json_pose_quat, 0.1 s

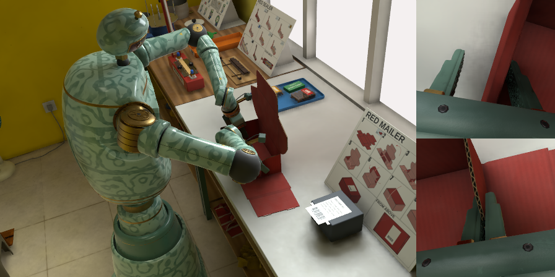R 475 -121 817, 57 0 -82, -1 -100 0, 2. L 471 132 824, 31 15 -94, 6 -99 -14, 51. Base. Camera 109 -1281 1845, 12 81 -58, 96 -24 -13
{"right": {"position": [0.475, -0.121, 0.817], "rotation": [0.001, 0.954, -0.003, 0.299], "gripper": 0.002}, "left": {"position": [0.471, 0.132, 0.824], "rotation": [0.072, -0.984, -0.019, -0.159], "gripper": 0.051}, "base": [0.000, 0.000, 0.000]}

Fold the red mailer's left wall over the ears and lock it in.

{"right": {"position": [0.476, -0.121, 0.812], "rotation": [-0.001, 0.952, 0.001, 0.305], "gripper": 0.000}, "left": {"position": [0.477, 0.145, 0.821], "rotation": [0.117, -0.973, -0.032, -0.194], "gripper": 0.050}}
